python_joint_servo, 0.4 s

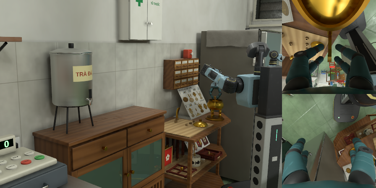R joints 46 103 7 137 139 -115 -36, 218 -301 371, 0 0 -100, 0 100 0, 112, tips 19 -66 131, 19 66 131, -19 66 131, -19 -66 131. L joints 111 11 -113 73 -58 103 -73, 453 87 219, -33 27 -91, -63 -78 0, 26, tips 19 23 131, 19 -20 131, -19 -22 131, -19 22 131. Torso joints 609. Base. Camera -1698 1624 676, 92 -36 -17, -37 -93 0
right.servo_j([0.795, 1.793, 0.121, 2.387, 2.428, -2.015, -0.632])
right.gripper.move(0.112)
right.move_thumb(0.019, -0.066, 0.131)
right.move_index(0.019, 0.066, 0.131)
right.move_middle(-0.019, 0.066, 0.131)
right.move_ring(-0.019, -0.066, 0.131)
left.servo_j([1.933, 0.190, -1.968, 1.267, -1.008, 1.803, -1.280])
left.gripper.move(0.026)
left.move_thumb(0.019, 0.023, 0.131)
left.move_index(0.019, -0.020, 0.131)
left.move_middle(-0.019, -0.022, 0.131)
left.move_ring(-0.019, 0.022, 0.131)
torso.move(0.609)
base.move(0.000, 0.000, 0.000)

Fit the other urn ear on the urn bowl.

right.servo_j([0.797, 1.793, 0.121, 2.387, 2.429, -2.015, -0.631])
left.servo_j([1.985, 0.211, -1.944, 1.269, -0.981, 1.847, -1.241])
left.gripper.move(0.028)
left.move_index(0.019, -0.021, 0.131)
left.move_ring(-0.019, 0.023, 0.131)
